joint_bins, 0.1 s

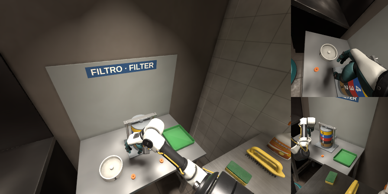R joints -3 32 131 46 -85 -11, 385 -246 210, 0 0 -100, 80 60 0, 37, tips 16 23 124, 24 74 125, 6 75 125, -10 40 65, -21 39 59. Torso joints 444. Base. Camera 60 -61 790, 66 -54 -52, -63 -78 0

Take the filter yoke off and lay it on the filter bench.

135 132 131 125 121 146 111 128 128 128 128 128 128 128 128 128 128 128 128 128 128 128 128 128 128 128
